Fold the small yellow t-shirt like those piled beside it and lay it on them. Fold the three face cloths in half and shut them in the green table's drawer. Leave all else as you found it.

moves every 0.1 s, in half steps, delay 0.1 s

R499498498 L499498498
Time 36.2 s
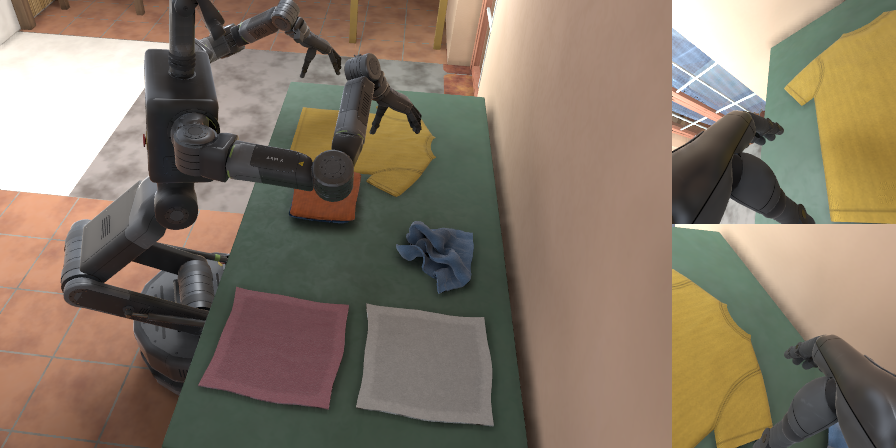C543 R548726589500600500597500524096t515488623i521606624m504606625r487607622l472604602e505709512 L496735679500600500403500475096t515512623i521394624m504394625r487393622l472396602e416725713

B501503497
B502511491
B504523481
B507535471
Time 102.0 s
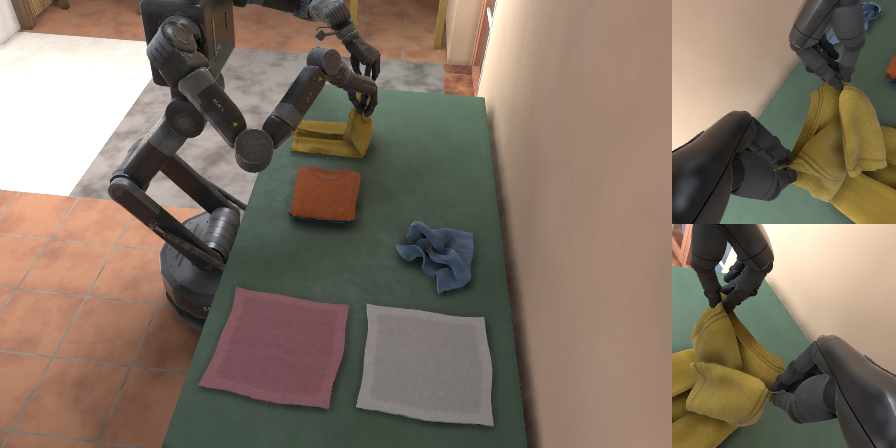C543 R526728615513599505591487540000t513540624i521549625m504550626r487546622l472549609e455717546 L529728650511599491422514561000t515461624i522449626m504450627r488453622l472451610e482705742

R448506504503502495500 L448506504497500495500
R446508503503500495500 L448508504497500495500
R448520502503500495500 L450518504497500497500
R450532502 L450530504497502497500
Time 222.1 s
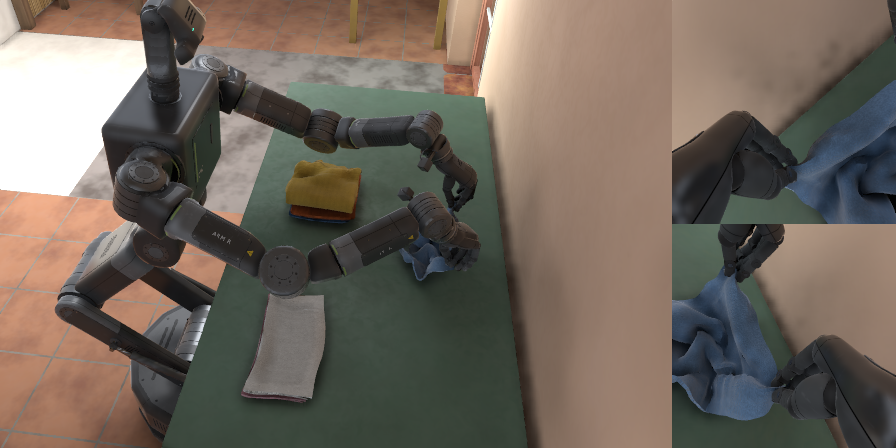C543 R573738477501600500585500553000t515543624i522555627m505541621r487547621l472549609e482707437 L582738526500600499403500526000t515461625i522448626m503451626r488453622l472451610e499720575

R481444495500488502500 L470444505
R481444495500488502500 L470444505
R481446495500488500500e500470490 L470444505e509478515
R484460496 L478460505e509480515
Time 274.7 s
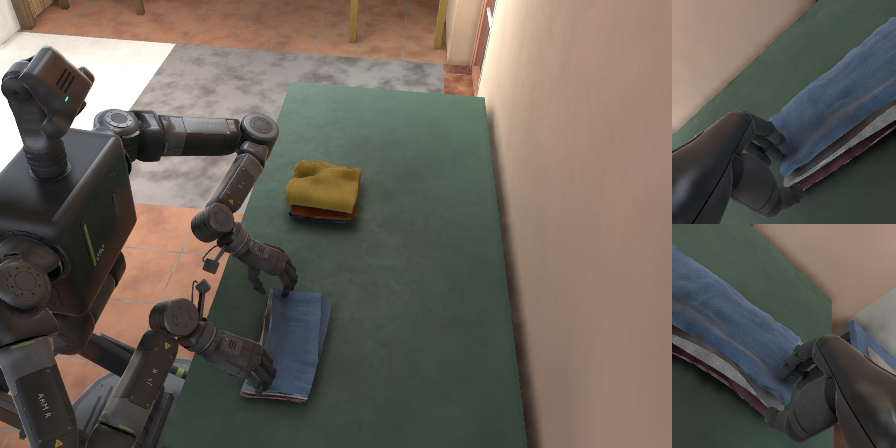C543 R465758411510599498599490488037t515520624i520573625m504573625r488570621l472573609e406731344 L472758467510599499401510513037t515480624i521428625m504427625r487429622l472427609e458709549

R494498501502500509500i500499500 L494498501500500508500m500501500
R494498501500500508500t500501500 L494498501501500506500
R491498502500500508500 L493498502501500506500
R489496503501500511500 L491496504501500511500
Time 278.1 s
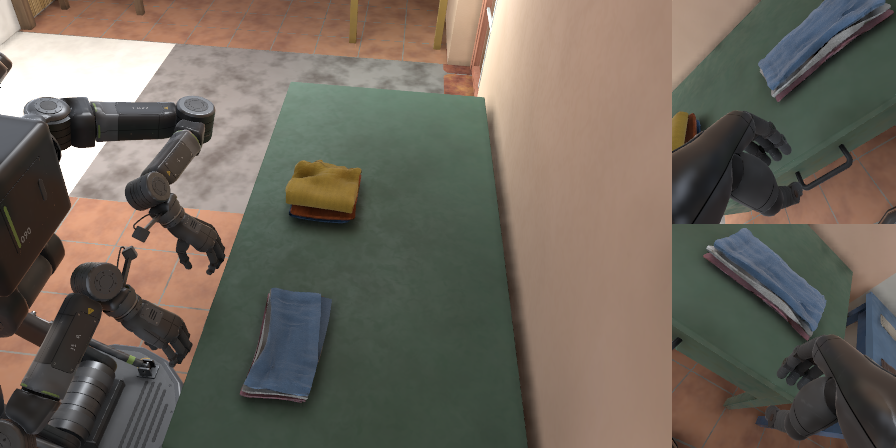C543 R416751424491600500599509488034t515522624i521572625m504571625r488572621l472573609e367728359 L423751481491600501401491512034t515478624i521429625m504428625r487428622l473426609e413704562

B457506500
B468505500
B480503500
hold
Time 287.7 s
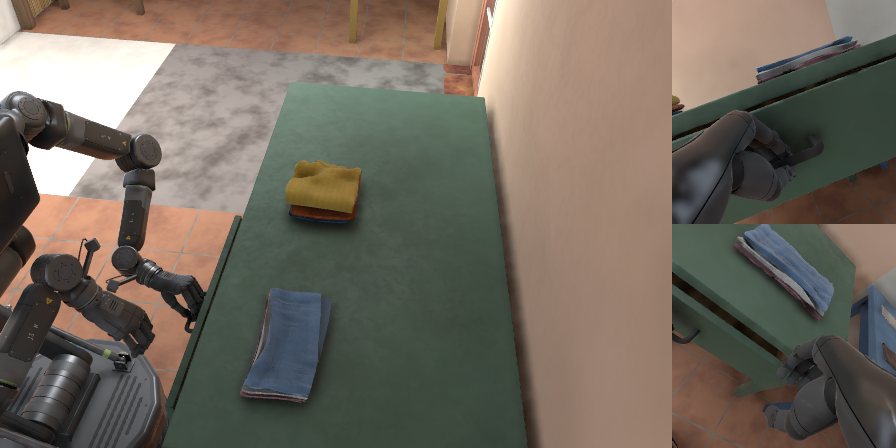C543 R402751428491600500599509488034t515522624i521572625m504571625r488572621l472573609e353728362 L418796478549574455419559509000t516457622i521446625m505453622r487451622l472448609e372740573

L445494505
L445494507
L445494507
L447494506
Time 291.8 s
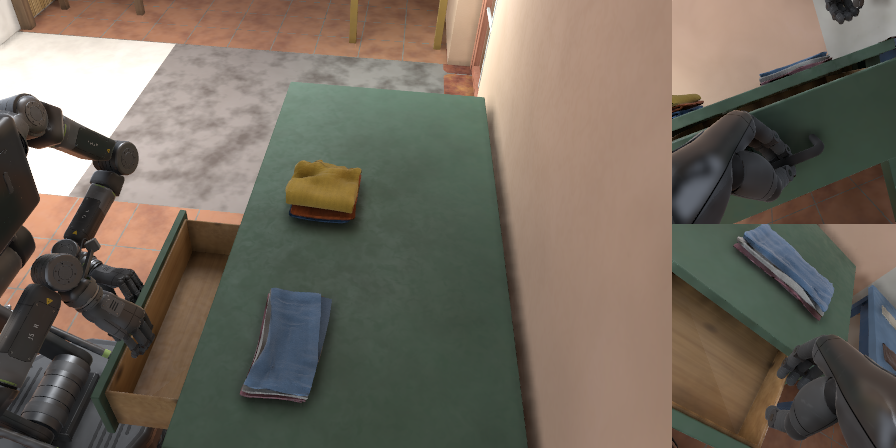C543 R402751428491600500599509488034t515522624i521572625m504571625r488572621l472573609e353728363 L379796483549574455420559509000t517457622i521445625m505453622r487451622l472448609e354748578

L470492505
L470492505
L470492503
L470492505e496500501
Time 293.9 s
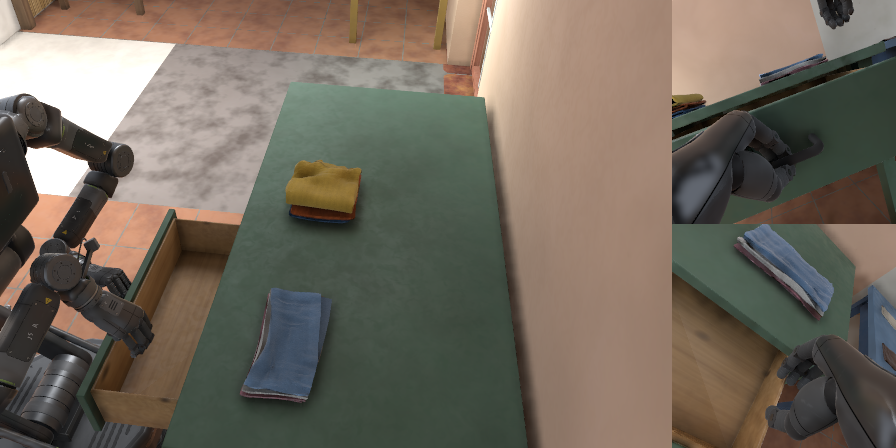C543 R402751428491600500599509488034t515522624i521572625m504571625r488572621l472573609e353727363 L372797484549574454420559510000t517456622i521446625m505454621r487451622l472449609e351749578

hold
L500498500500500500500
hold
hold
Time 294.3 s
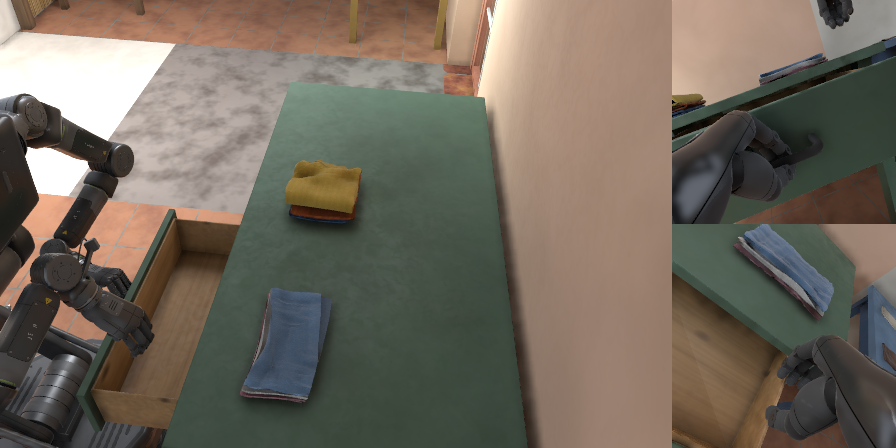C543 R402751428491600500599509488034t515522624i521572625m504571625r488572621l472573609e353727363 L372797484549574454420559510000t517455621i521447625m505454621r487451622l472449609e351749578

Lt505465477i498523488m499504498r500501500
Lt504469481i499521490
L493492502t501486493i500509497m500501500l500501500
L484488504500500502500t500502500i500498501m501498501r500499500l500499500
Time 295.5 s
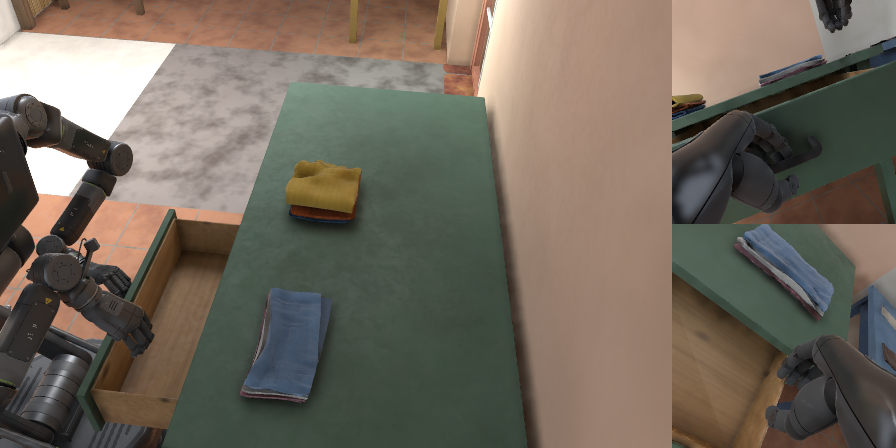C543 R402751428491600500599509488034t515522624i521572625m504571625r488572621l472573609e353727363 L369795484548575454419558510025t515474624i521431625m505435624r487437622l472431609e350748579

L500498502i500500501m499494501r500493500l501498500
Lt500499500m499502501
Li500502500
hold
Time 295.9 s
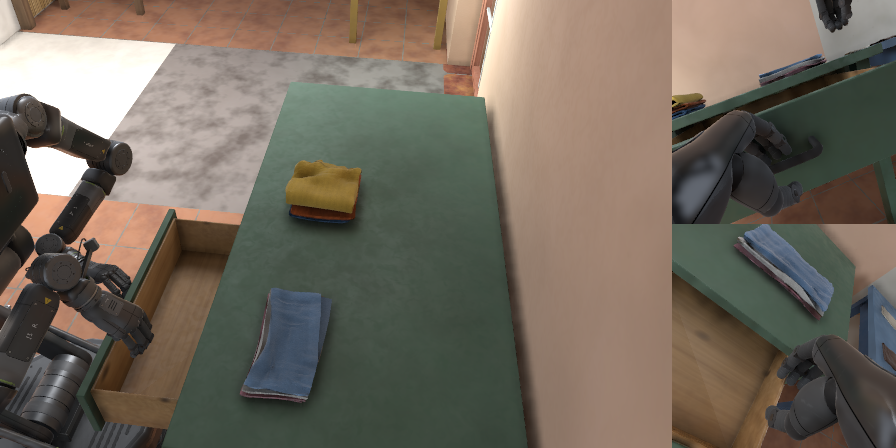C543 R401751428491600500599509488034t515522624i521572625m504571625r488572621l472573609e353728363 L369794484547576455418557510035t515478624i521428626m504427625r487429622l473426609e350748580

hold
hold
Le471502509
Le444504519
Le429504520
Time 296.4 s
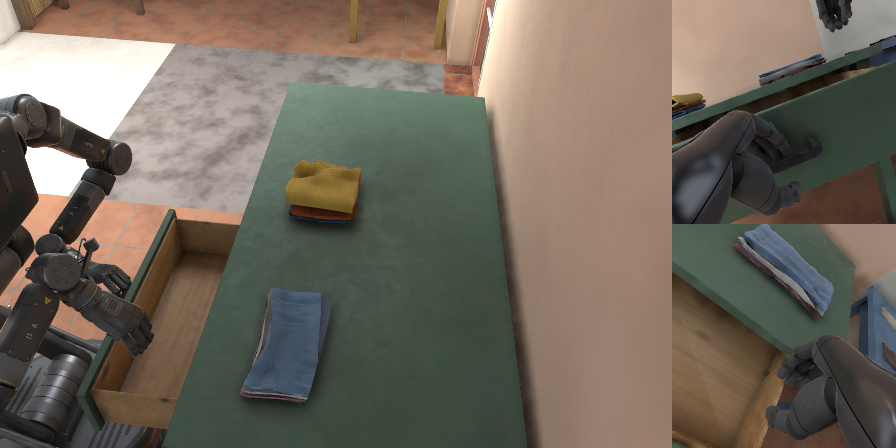C543 R402751428491600500599509488034t515522624i521572625m504571625r488572621l472573609e353727363 L369794484547576455418557510033t515477624i521429625m504429625r487428622l473426609e345748581

L500498500e430502516
Le429502511
Le430502508
Le431502506
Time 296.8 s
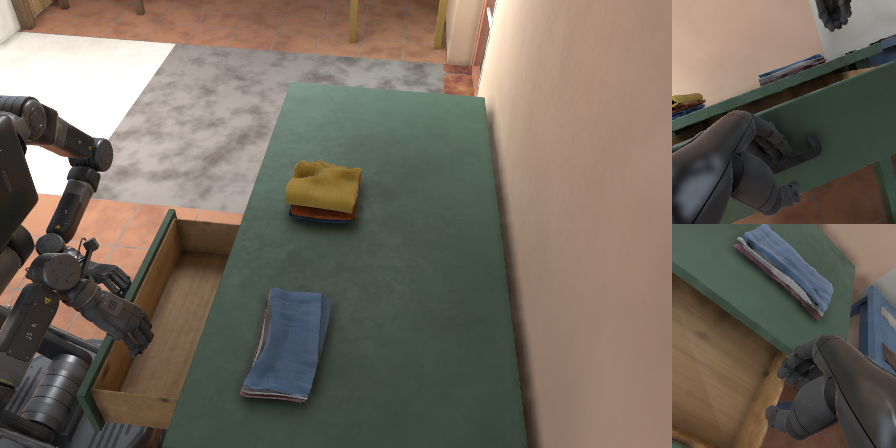C543 R401751428491600500599509488034t515522624i521572625m504571625r488572621l472573609e353727363 L369794484547576455418557511033t515477624i521429625m504429625r487428622l473426609e331749584

Le428500501
Le427498496
Le426498492
Le425498488
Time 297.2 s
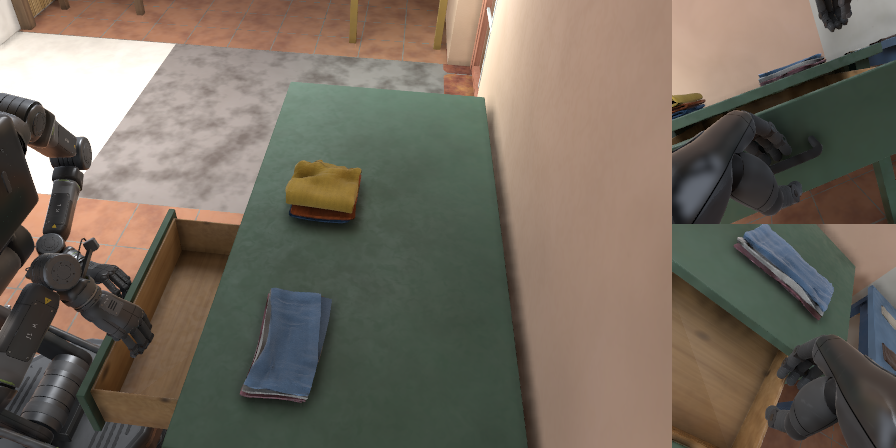C543 R401751428491600500599509488034t515522624i521572625m504571625r488572621l472573609e353727363 L369794484547576455418557511033t515477624i521429625m504429625r487428622l473426609e316749583

Le424496483
R504498501500498500500 L501494504e430492485
R508498500500492498500 L500480518e448480502
R512498501501488496500 L499466529498502500500e479470526
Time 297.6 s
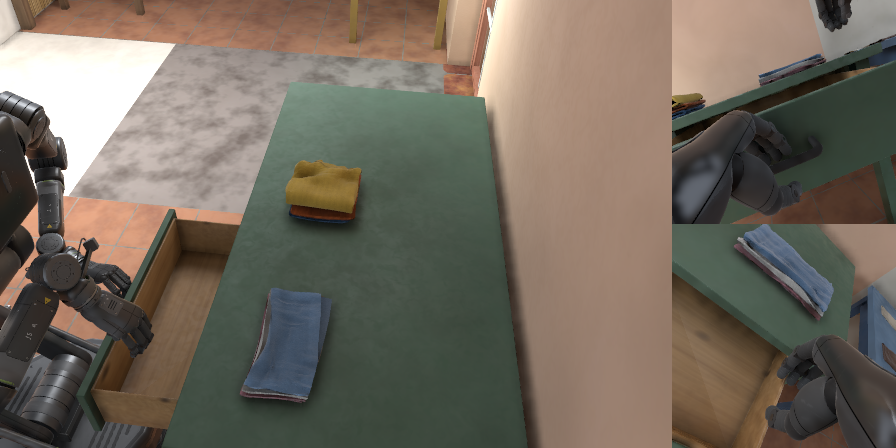C543 R402751429491600500599509489034t515522624i521572625m504571625r488572621l472573609e352727362 L369794485547576455418557511033t515477624i521429625m504429625r487428622l473426609e302747581

R515496499501484496500 L501458531500510500500
R514498501501484496500 L501458529500518502500
R515496499501484496500 L502456527499522504500
R514496501501484496500 L502458527499522504500
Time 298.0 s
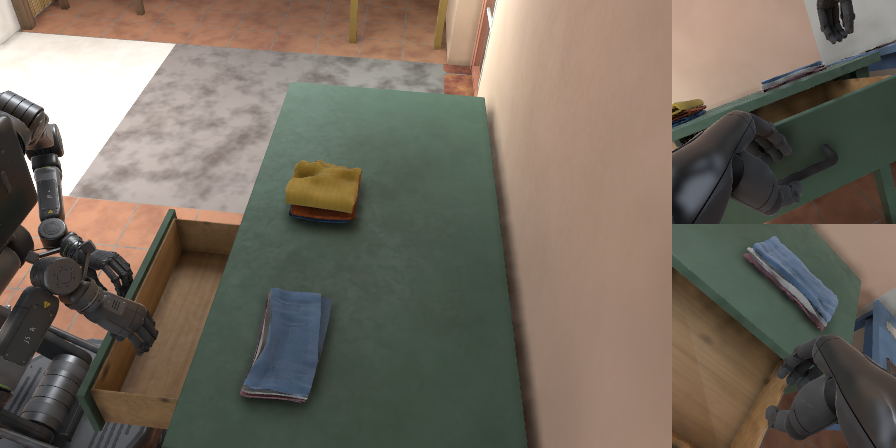C543 R404750429494600500600506500034t515522624i521572625m504571625r488572621l472573609e351726360 L368786491542576451419556517033t515477624i521429625m504429625r487428622l473426609e306738592

R514496501499484496500 L502458527499522504500
R515498499499484496500 L504458524499522504500
R515498499501484496500 L512456519498522501500
R515496499501484496500 L519458513499520498500
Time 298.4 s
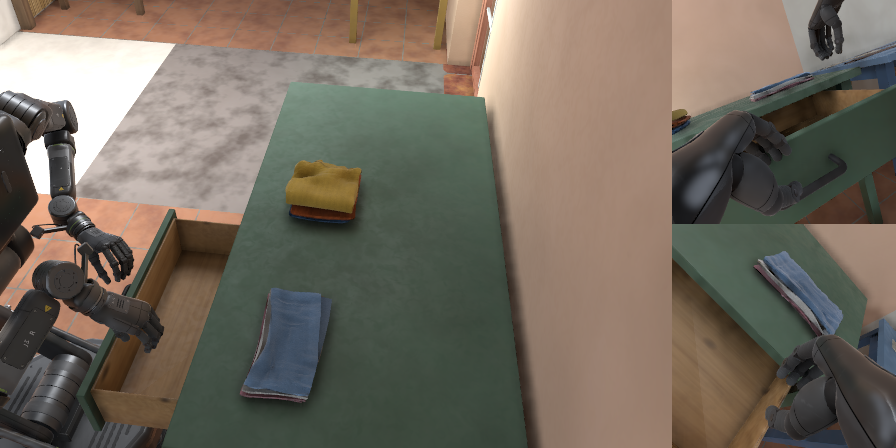C543 R407750429497600499599503510034t515522624i521572625m504571625r488572621l472573609e350725359 L368778495533577445421554528033t515477624i521429625m504429625r487428622l473426609e313729600

R514496501501484494500 L526460511499520498500
R516498500501484496500 L531464508502518499500
R522498501502482499500 L547472501508516502500
R529498501502478500500 L564480493515512506500
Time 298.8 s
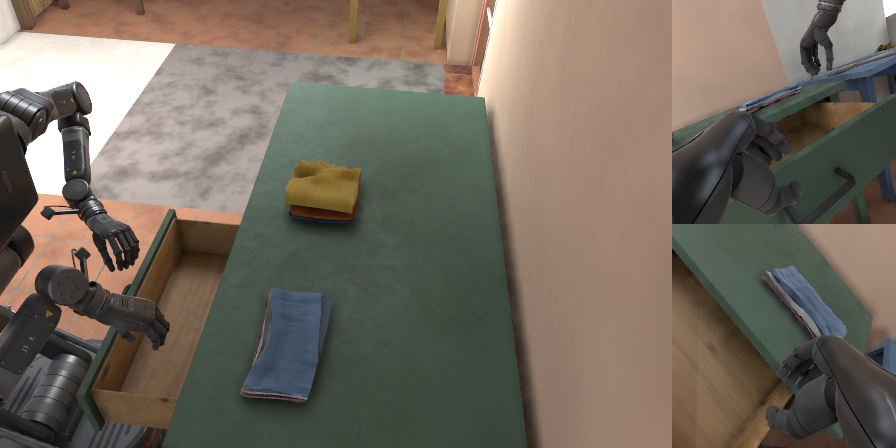C543 R410749429500600500597500523034t515522624i521572625m504571625r488572621l472573609e349723358 L373770498525577441427555540033t515477624i521429625m504429625r487428622l473426609e325719607

R531498501500478500500 L571484489519512507500
R531498501500478500500 L567486488521512507500
R530498503500478500500 L566488490519510507500
R531498501500478498500 L568486490518510509500e573492487
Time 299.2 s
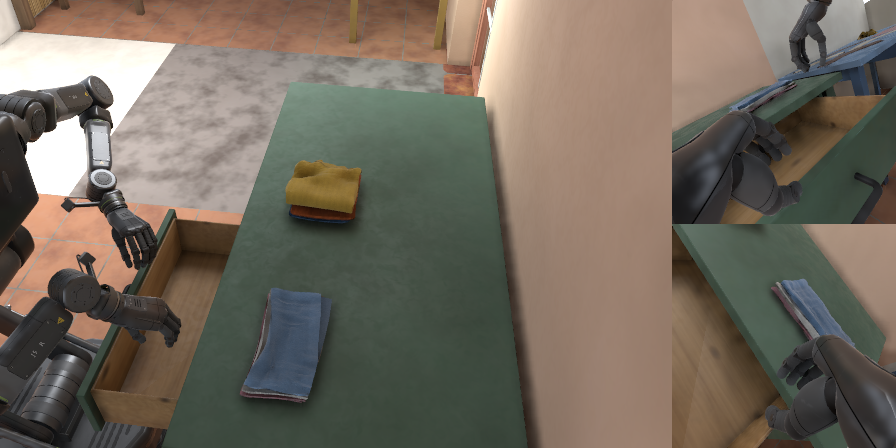C543 R416749430500600500593500538034t515522624i521572625m504571625r488572621l472573609e351722358 L387767496517585450428545553033t515477624i521429625m504429625r487428622l473426609e343716606

R531496501500476498500 L573484489520512509500e570496482
R530496503500476500500 L573480487523514508500e574496477
R534496504500474500500 L579472482523516506500e580498468
R536498503500472500500 L582464477524520504500e584498461
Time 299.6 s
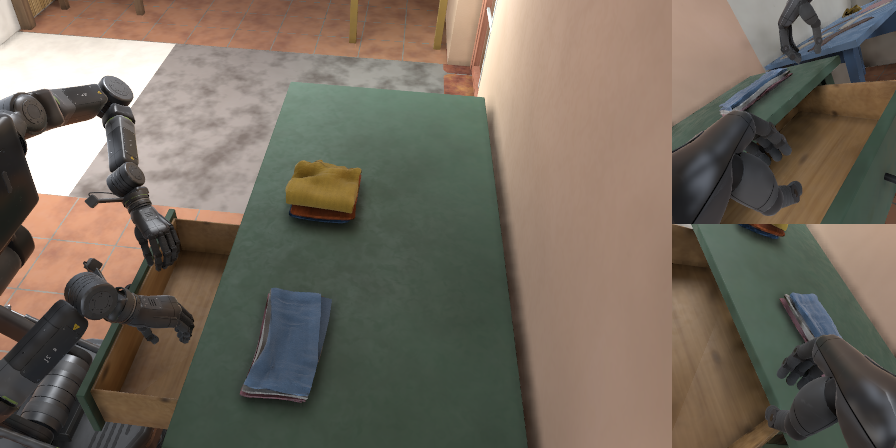C543 R422748430500600500585500553034t515522624i521572625m504571625r488572621l472573609e354721359 L401764494508592462431533565033t515477624i521429625m504429625r487428622l473426609e357716601

R539498501502470500500 L587456472526526502500e594490451
R541496502502470500500 L588452470527528500500e598478444
R540496504500470500500 L592452469529528501500
R542496504500468498500 L592452469529528501500
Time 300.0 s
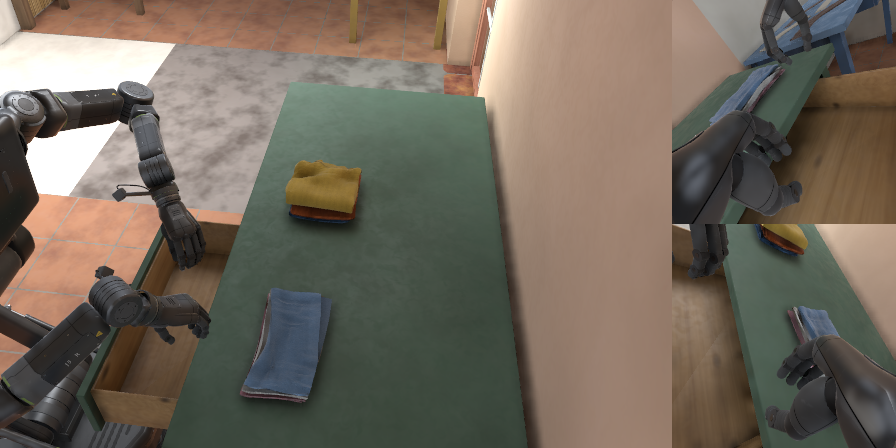C543 R430748431499600500574500567034t515522624i521572625m504571625r488572621l472573609e358720362 L416758490502597476442521579033t515477624i521429625m504429625r487428622l473426609e372714594

R540496504500468498500 L588460470523532499500
R541496502500468498500 L583472473515536498500
R538494503500468500500 L578484474509536496500
R540496504500468500500 L578486474509538496500
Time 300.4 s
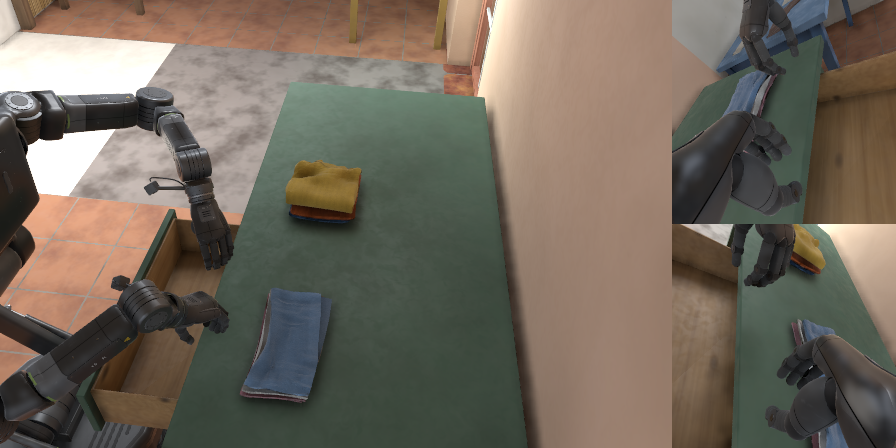C543 R438748431500600500557500582034t515522624i521572625m504571625r488572621l472573609e365718367 L435750485498600492461506592033t515477624i521429625m504429625r487428622l473426609e389709579

R540496504498468500500 L580486474509538496500
R538496503499470498500 L578486476509536496500
R528494503500478498500 L554492482505526495500
L525494492
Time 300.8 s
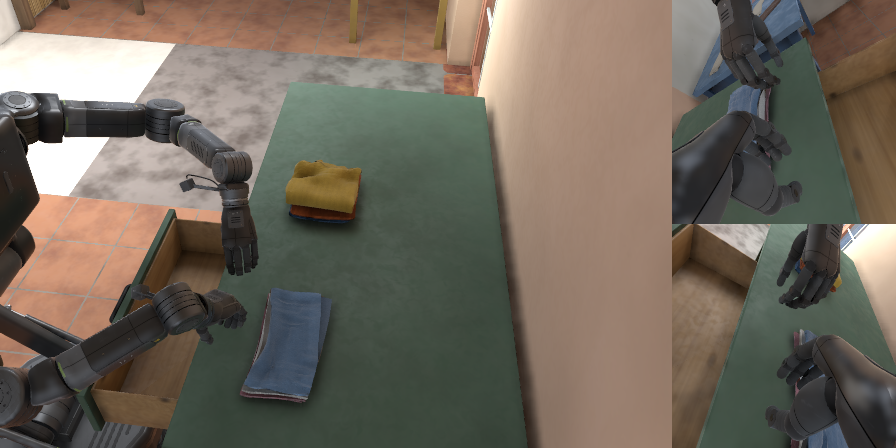C543 R448748432500600500535500594034t515522624i521572625m504571625r488572621l472573609e375715377 L453748479499600499489501599033t515477624i521429625m504429625r487428622l473426609e401706558

L504498501500502498500
hold
hold
hold
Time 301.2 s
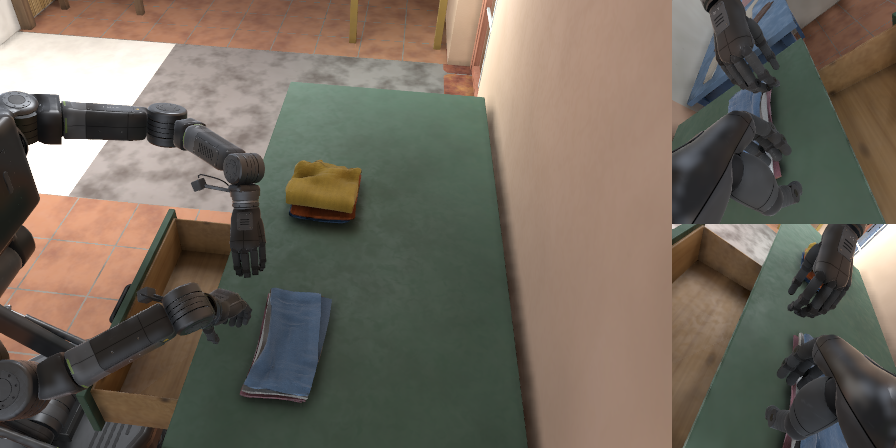C543 R449747432500600500533500594034t515522624i521572625m504571625r488572621l472573609e375715377 L455748479500600500492500600033t515477624i521429625m504429625r487428622l473426609e401706558

L498498500
hold
R496498501
hold
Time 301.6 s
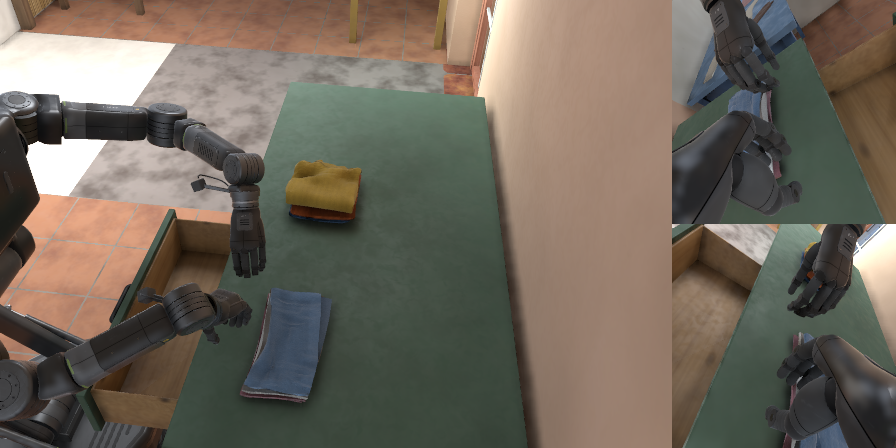C543 R449747432500600500533500594034t515522624i521572625m504571625r488572621l472573609e375715377 L455748479500600500491500600033t515477624i521429625m504429625r487428622l473426609e401706558

hold
R498498500
hold
B501498500
B508491500
B519480500
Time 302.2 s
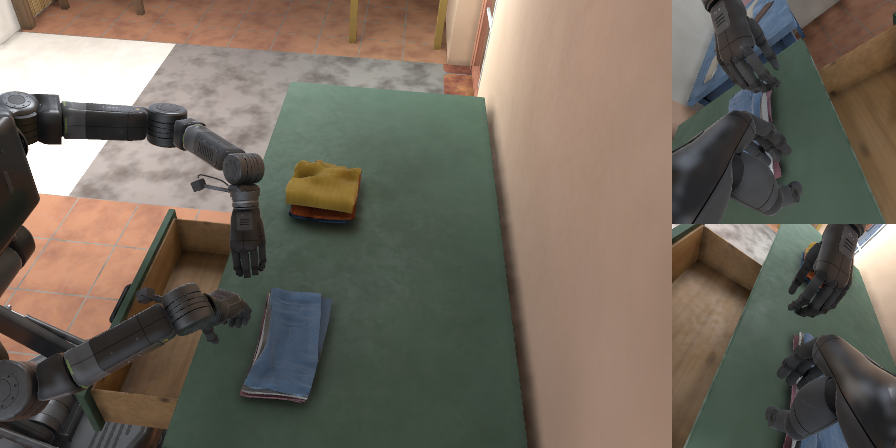C543 R449747432500600500533500594034t515522624i521572625m504571625r488572621l472573609e375715376 L455748479500600500491500600033t515477624i521429625m504429625r487428622l473426609e401706557

B529470499
B532467499
B529470499
B519480500
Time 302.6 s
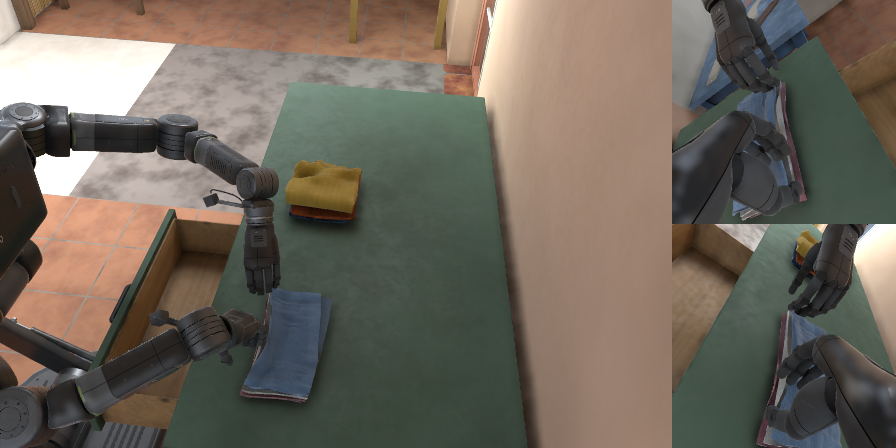C543 R461748415500600501534500594034t515522624i521572625m504571625r488572621l472573609e386715361 L467748462499600500492500600033t515477624i521429625m504429625r487428622l473426609e413706541

hold
hold
hold
hold
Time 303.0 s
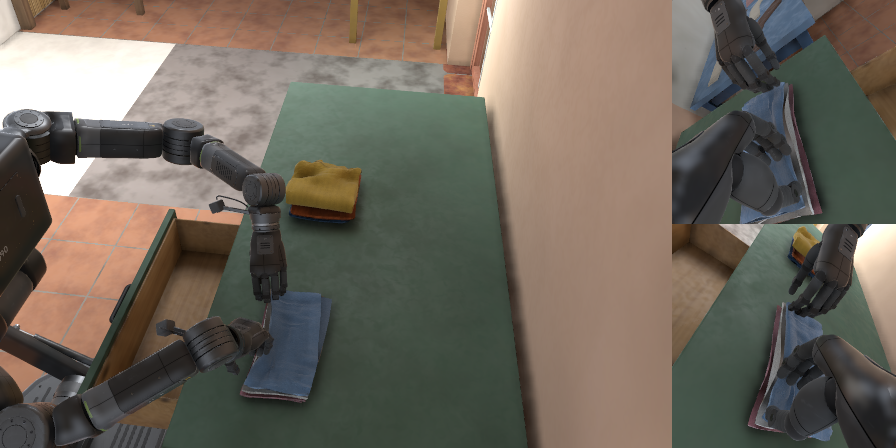C543 R461747415500600500533500594034t515522624i521572625m504571625r488572621l472573609e388715359 L467747462500600500492500600033t515477624i521429625m504429625r487428622l473426609e414706541

hold
hold
hold
hold
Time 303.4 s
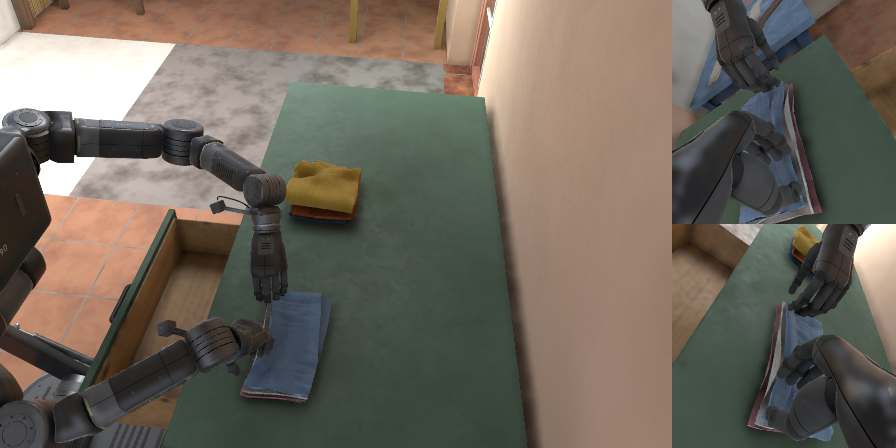C543 R462748414500600500534500594034t515522624i521572625m504571625r488572621l472573609e388715359 L468748461500600500492500600033t515477624i521429625m504429625r487428622l473426609e414706540

hold
R498498501
R500498500t500497500i500502500m500503500r500503500l500503500 L500498500t500503500i500498500m500498500r500498500l500498500
R514500503t500492500i500508500m500508500r500509500l500508500 L511500497t500508500i500492500m500492500r500492500l500494500
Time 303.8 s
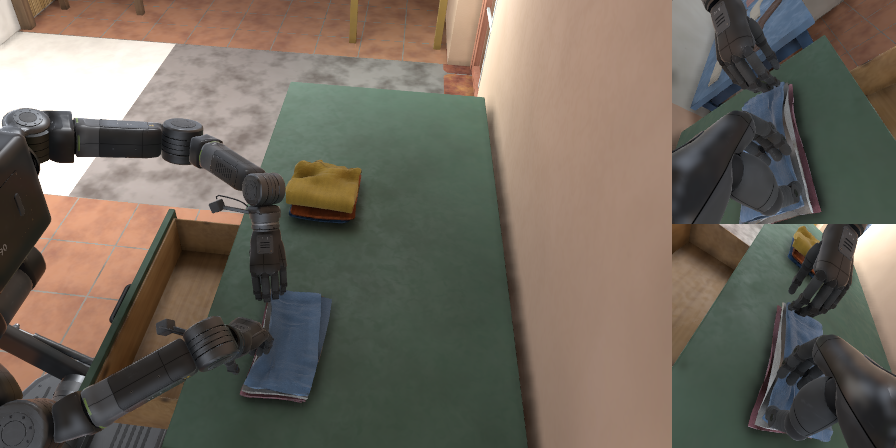C543 R461748415500600500534500594035t515522624i521572625m504572625r488572621l472574609e388715359 L467748461500600500492500600034t515478624i521429625m504428625r487428622l473426609e414706540

R530502505502498499500t500487500i500513500m500513500r500513500l501511500 L526502494498502500500t500513500i500487500m500487500r500487500l500487500
R539504508502496499500l501508500 L539502493496504499500t500511500i500489500r500489500l500490501
R543502509502496499500 L541502494496504499500
R543502509502496499500l500503500 L541502494496504499500t500503500l500498500
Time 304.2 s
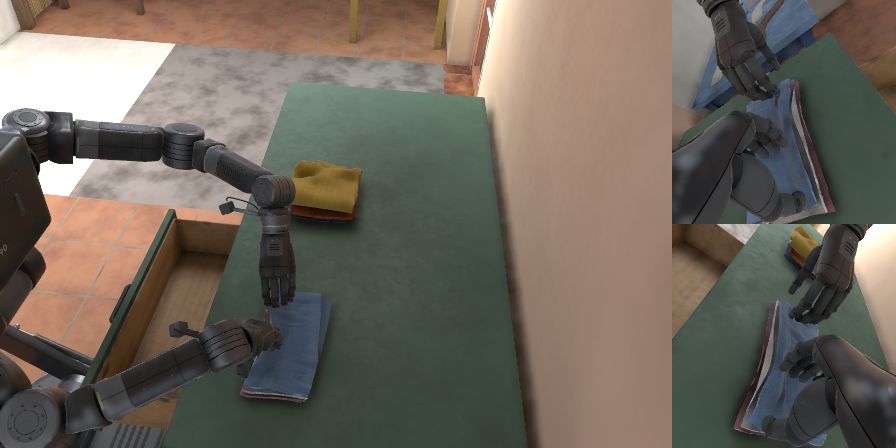C543 R467748416500600502532498595059t515510624i521584625m503584625r488584621l473585609e391714363 L473748460500600498493502600058t515489624i521417625m504416625r487416622l473413609e416706536

R541502508502496499500 L539504493
R536506505503496497500 L532508494496502499500
R528512503505498497500 L524512494
R522516501505500497500 L520516495496500499500
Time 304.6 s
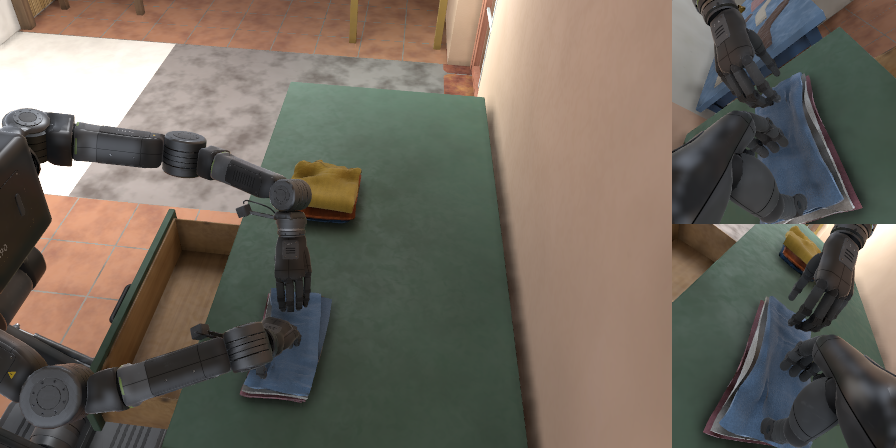C543 R476750417501600504529496596061t515509624i521585625m503585625r488585621l473587609e397711372 L481750458500600495495505600060t515491624i521416625m504416625r487415622l473412609e418705526

R518518502504502499500 L518516492496500499500
R512520501502500499500 L514518495496500499500
R504520499 L505520497
R500522500 L498524501
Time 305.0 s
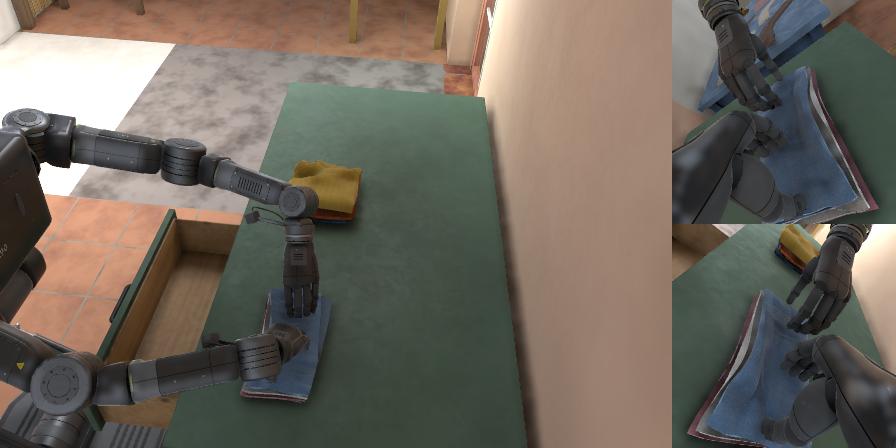C543 R480755417502600507529493595061t515509624i521585625m503585625r488585621l473587609e399710378 L485755457500600493496507600060t515491624i521416625m504416625r487415622l473412609e418706519

R498522501 L496522501
R496514501 L498514501
hold
hold
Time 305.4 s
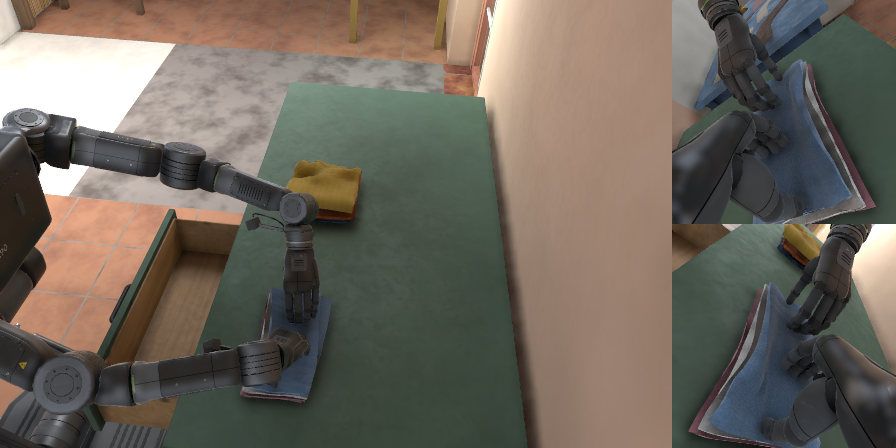C543 R480758417502600507529493595061t515509624i521585625m503585625r488585621l473587609e399712379 L485758457500600493495507600060t515491624i521416625m504416625r487415622l473412609e418708519

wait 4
L496496499
Rt500500501
hold
hold
hold
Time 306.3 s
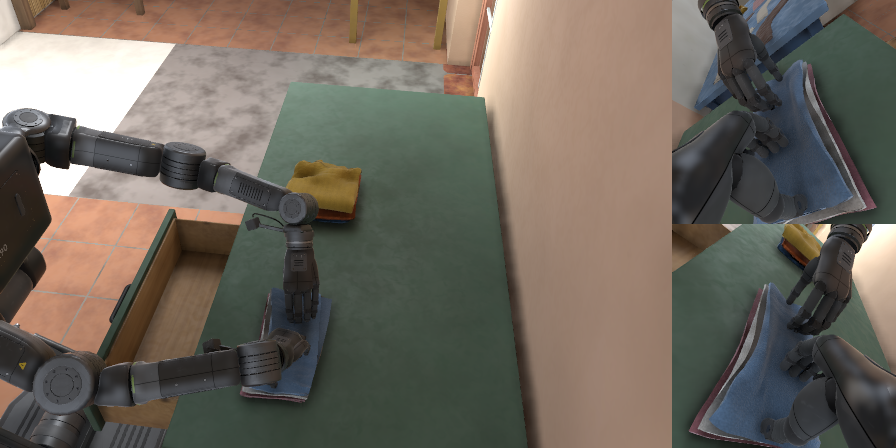C543 R480758417502600506529493595061t515509625i521585625m503585625r488585621l473587609e399712379 L485758457500600493495507600061t515491624i521416625m504416625r487415622l473412609e418708519

hold
R496502499 L496502501
R498504501t500500499 L496506499
R498508501t500498499i500499500 L498508500
R498506501t500503500i500496501m501498500r500494500l500494500 L498506500
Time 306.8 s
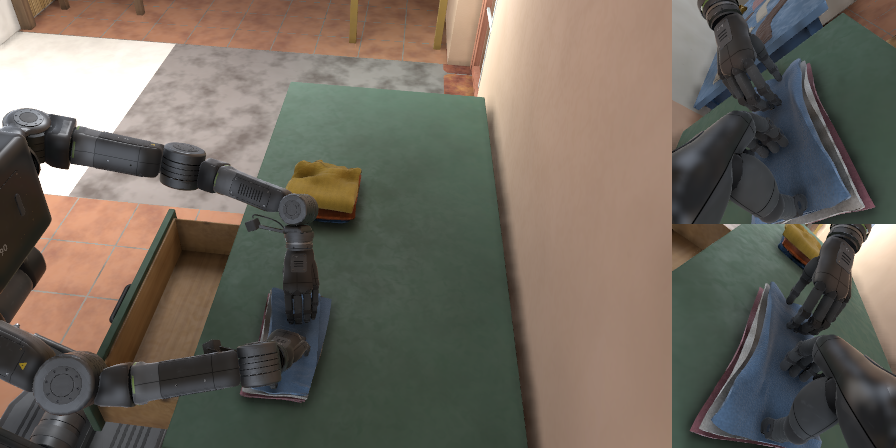C543 R480759417502600506529493595061t515508624i521585625m503585625r488585621l473587609e399712379 L485759457500600493495507600061t515491624i521416625m504416625r487415622l473412609e418708518

R496508501t501509500i500493500m501496500r500493500l500493500 L496506499
R498508501t501507500i500495500l500494500 L496508499
Rt501504500r500496500l500497500 Lt500499501
R498504501t500502500i500497500m500497500r500496500l500496500 L498506500
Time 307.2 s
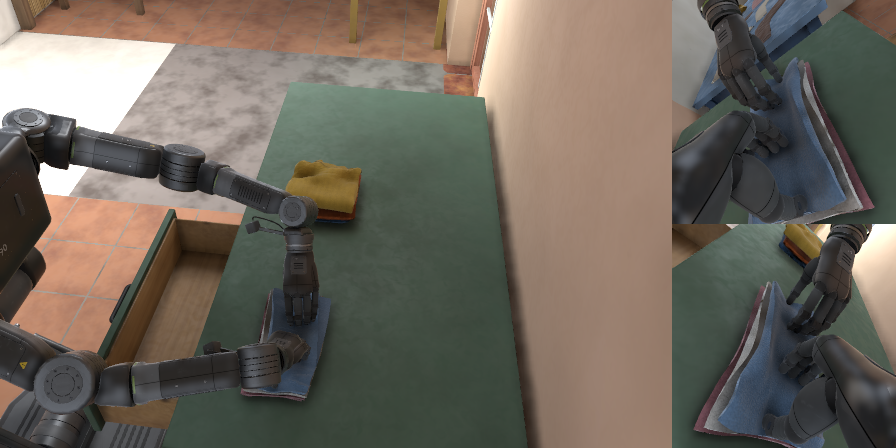C543 R480760418502600506529493595052t515513624i521580625m504582625r488578621l473580609e399712380 L485760457500600493495507600061t515492624i521416625m504416625r487415622l473412609e418709518

R498506500t500501500r500496500 Li501499500
Rm500497500l500497500 Lm499499500
Rr500497500l500498500 L498506501i500502500m500501500r500503500l500504500
R498506500 Lt501492499i500505500m500503500r500506500l500507500
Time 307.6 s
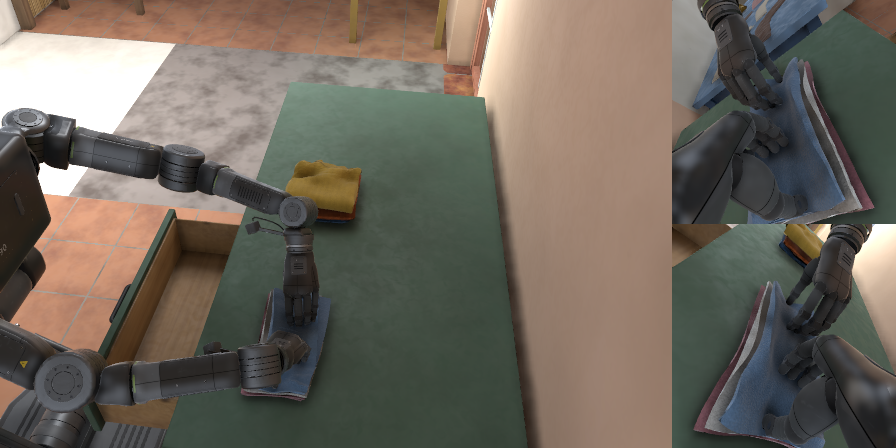C543 R480761418502600506529493595051t515513624i521579625m504579625r488574621l473576609e399712380 L485761457500600493495507600061t515492625i521415625m504415625r487415622l473413609e418709517

Lt501485499i500509500m500505500
Rl500499500 Lt501482498i500510499m500505499
R496506499 Lt501487498i500509499m500506499r500506500l500504500
Rt500501500 Lt500494499i500506500m500507500r500508500l500507500
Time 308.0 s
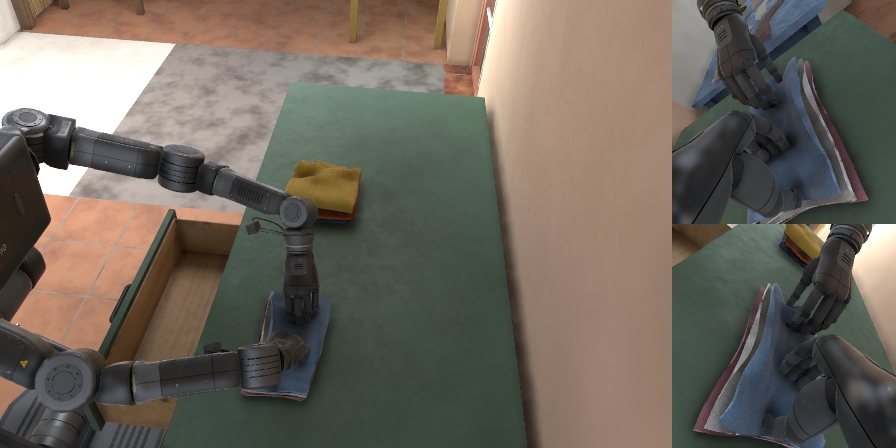C543 R480761418502600506529493595051t515513624i521578625m504579625r488573621l473575609e399712380 L485761457500600493495507600042t515479624i521424625m504420624r487421622l473420609e418709517

Lt500499500r500509500l500507500
Lt500501500l500505500
Lm500504500r500505500l500504500
hold
R498506500t500502500m500498500 L497506503
